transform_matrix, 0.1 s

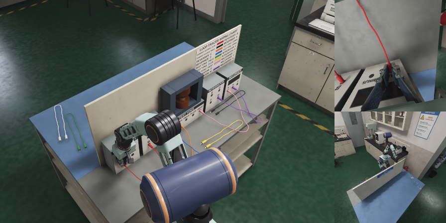R 514 -22 906, 20 0 -98, 1 100 0, 11. Base. Camera -254 390 2096, 52 -49 -70, -68 -73 0
matrix: -0.979 0.014 0.203 0.514 0.015 1.000 0.000 -0.022 -0.203 0.003 -0.979 0.906; gripper: 0.011
base: 0.000 0.000 0.000

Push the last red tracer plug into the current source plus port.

matrix: -0.976 0.014 0.217 0.527 0.015 1.000 0.001 -0.022 -0.217 0.004 -0.976 0.906; gripper: 0.006
